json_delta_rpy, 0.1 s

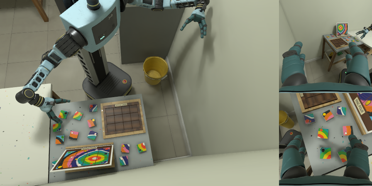R 161 -496 892, 56 25 -79, 42 -91 2, 112, tips 19 -66 131, 19 66 131, -19 66 131, -19 -66 131. L 521 314 1130, 30 -93 -23, -94 -33 9, 112, tips 19 66 131, 19 -66 131, -19 -66 131, -19 66 131. Base. Camera 652 -490 1939, -17 33 -93, 80 59 6

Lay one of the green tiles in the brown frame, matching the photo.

{"right": {"position": {"x": -0.5, "y": 0.2, "z": 0.1}}}
